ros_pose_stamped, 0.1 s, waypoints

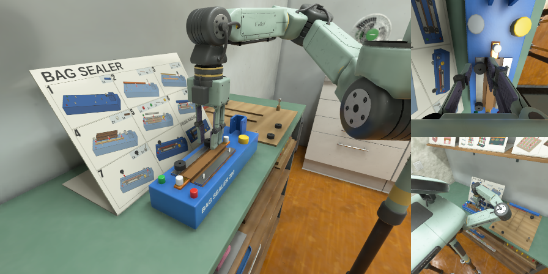R 555 54 88, -1 0 -100, -100 -1 1, 31. Base. Camera 323 460 323, 46 -77 -45, -86 -51 0
pose: {position: {x: 0.5549, y: 0.0537, z: 0.0877}, orientation: {x: 0.711, y: -0.703, z: -0.002, w: 0.003}}
gripper: {position: 0.0307}
base: {forward: 0.0000, left: 0.0000, turn_left: 0.000}

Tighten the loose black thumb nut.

pose: {position: {x: 0.5543, y: 0.0539, z: 0.0871}, orientation: {x: 0.713, y: -0.702, z: -0.001, w: 0.003}}
gripper: {position: 0.0317}
base: {forward: 0.0000, left: 0.0001, turn_left: 0.001}
